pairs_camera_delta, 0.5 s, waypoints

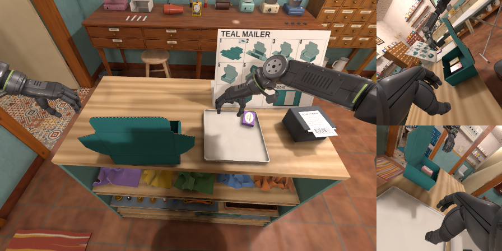R 144 -48 626, -7 68 73, -97 -21 10, 56, tips 13 5 105, 20 74 106, 5 74 106, -8 33 55, -18 33 50. L -363 -41 532, 13 61 78, -95 29 -6, 41, tips 13 -13 104, 18 -67 105, 4 -67 105, -11 -67 102, -23 -68 91. Base. Head 0 50. Camera 1375, 0 -64 -77

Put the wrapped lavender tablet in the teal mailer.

R: position x=+101 y=-15 z=+40 rotation rx=+1.8 ry=+3.2 rz=+3.0 thumb thumb_x=+0 thumb_y=+0 thumb_z=+0 index index_x=+0 index_y=+0 index_z=+0 middle middle_x=+0 middle_y=-1 middle_z=+0 ring ring_x=+0 ring_y=+0 ring_z=-1 little little_x=+0 little_y=+0 little_z=+0 | L: position x=-1 y=+0 z=+0 rotation rx=+0.0 ry=-0.4 rz=-0.3 grip=+1 thumb thumb_x=+0 thumb_y=+0 thumb_z=+1 index index_x=+0 index_y=+0 index_z=-1 middle middle_x=+0 middle_y=+0 middle_z=+0 ring ring_x=+0 ring_y=+0 ring_z=+0 little little_x=+0 little_y=+0 little_z=+1 | base forward=+0 left=+0 turn_left=+0.0
